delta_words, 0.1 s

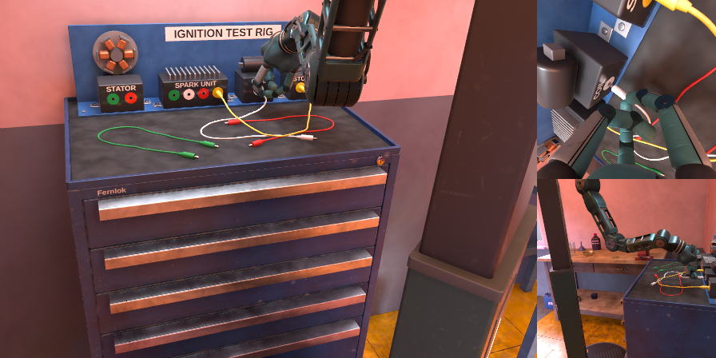R 11 409 1238, -31 90 30, 25 38 -89, 13, tips 0 29 105, 7 4 149, -7 4 149. Base. Camera 1418, 2 47 88, 100 -5 0

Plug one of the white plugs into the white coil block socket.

R left 2 away 6 open 1t500500500i486492489m514492490 B500500500
